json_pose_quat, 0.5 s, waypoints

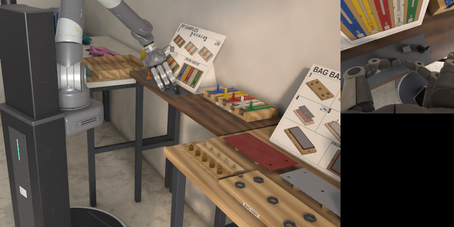R 594 -28 878, 25 -40 -88, -70 -70 12, 30, tips 0 -28 158, 30 125 157, 0 25 160, -30 125 157. Camera -727 -1152 1406, 72 59 -37, 65 -76 5
{"arm": {"position": [0.594, -0.028, 0.878], "rotation": [0.144, 0.901, -0.359, 0.195], "gripper": 0.030, "thumb": [0.000, -0.028, 0.158], "index": [0.030, 0.125, 0.157], "middle": [0.000, 0.025, 0.160], "ring": [-0.030, 0.125, 0.157]}}

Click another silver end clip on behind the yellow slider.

{"arm": {"position": [0.595, -0.027, 0.862], "rotation": [0.143, 0.901, -0.359, 0.196], "gripper": 0.020, "thumb": [0.000, -0.022, 0.158], "middle": [0.000, 0.019, 0.160]}}
